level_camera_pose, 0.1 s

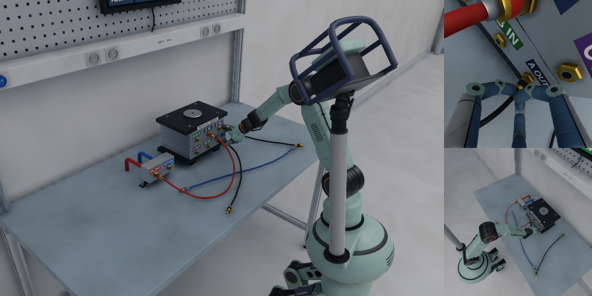R 45 940 1655, -59 73 35, 31 -19 93, 0, tips 0 -12 134, 0 1 125, -8 9 135. Base. Camera 1009, 2 51 86, 100 -4 0
R511735664441573535531481593000t500500500i500500500m500500500 B500500500

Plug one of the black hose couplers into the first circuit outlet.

R512735664441573535531481593025t500490498i518510508m490502497
